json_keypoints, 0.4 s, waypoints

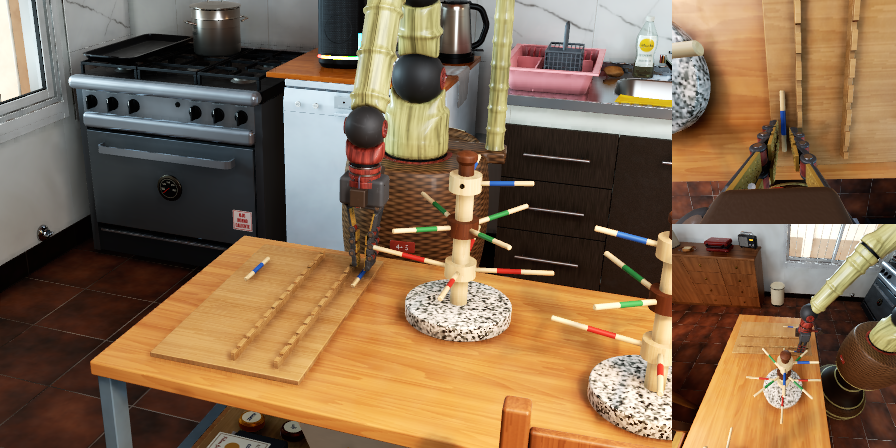R 492 -37 49, 1 0 -100, -11 -99 0, 17. Base. Camera 2093 286 795, -90 -21 -38, -23 97 0
{"arm": {"points": [490.6, -36.2, 168.8, 493.6, -18.4, 48.8, 489.7, -55.0, 48.9]}, "base": [0.0, 0.0, 0.000]}

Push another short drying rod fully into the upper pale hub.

{"arm": {"points": [490.9, -34.6, 146.5, 494.0, -17.0, 26.4, 489.7, -53.6, 26.6]}, "base": [0.0, 0.0, -0.001]}
